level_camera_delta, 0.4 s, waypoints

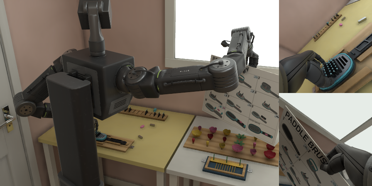R 456 476 1305, 0 100 0, 68 0 73, 0, tips 12 30 104, 16 42 105, 4 41 102, -11 37 102, -23 41 92. L -298 913 1542, 0 100 0, -41 0 -91, 27, tips 13 -13 104, 12 -66 105, 5 -38 52, -9 -36 47, -18 -35 42. Base. Camera 1758, -1 40 92, 100 4 0

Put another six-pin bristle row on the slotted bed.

R500500500500500501500t500515494i500490496m499499500r501498499l500500500 L500502500500500500484t501484497i502515497m500500500r501501501l501501501 B500500500
